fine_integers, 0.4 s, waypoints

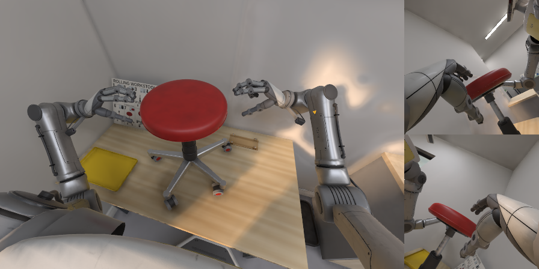R 584 8 1095, -27 86 -43, -13 40 91, 99, tips 9 -6 134, 25 108 135, 7 109 135, -11 43 72. L 451 385 1081, 28 -87 -40, -12 38 -92, 99, tips 9 7 134, 25 -108 136, 6 -109 135, -11 -109 131. Base. Head 16 49. Camera 130 23 1423, 63 18 -75, 28 -96 0
58419,829,109511,3873,-24928,-15836,9878,927,-645,13377,2547,10841,13506,690,10864,13514,-1099,4331,7156,45127,38498,108134,-3871,24609,-16190,9898,920,671,13402,2524,-10831,13564,646,-10864,13539,-1117,-10874,13115,0,0,0,2843,8495

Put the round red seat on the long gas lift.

59426,-2382,109522,3906,-24918,-15803,9833,911,-630,13379,2540,10835,13509,685,10885,13513,-1100,4322,7155,43921,41824,108125,-3857,24650,-16187,9912,903,661,13403,2492,-10901,13562,640,-10862,13491,-1113,-10895,13111,8,-2,2,2840,8495
